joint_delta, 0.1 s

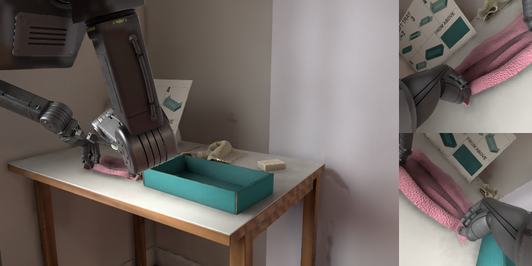R joints 13 7 -61 93 -21 -71 62, 415 48 754, 9 1 -100, 99 7 9, 8, tips 14 29 103, 17 48 105, 3 51 105, -11 45 102, -23 46 92. L joints 27 57 -78 114 -4 -60 90, 400 227 755, 5 0 -100, -99 -10 -5, 0, tips 15 -40 101, 18 -52 106, 4 -51 106, -10 -44 103, -23 -45 92. Torso joints 769. Base. Camera -332 -656 1082, 82 53 -20, 54 -84 -1

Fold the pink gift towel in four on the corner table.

R499500499493500504502501t500501500i500500499m501500500r500505500l500504500 L501499500498502501499500t505467475i499527486m500514493r500500500l500500500 B500500500
